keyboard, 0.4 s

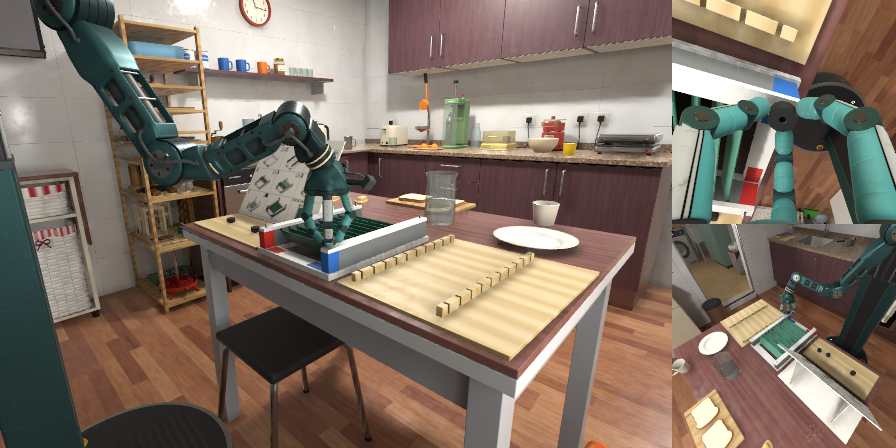R -21 232 747, 0 100 -1, -85 -1 -52, 28, tips 0 -24 152, 19 11 152, -19 11 153. Base. Camera 322, -1 26 97, 100 2 0

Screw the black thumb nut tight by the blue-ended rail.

> d1 q46 x6 thumb 0 4 0 index -2 -2 0 middle 5 -3 -1
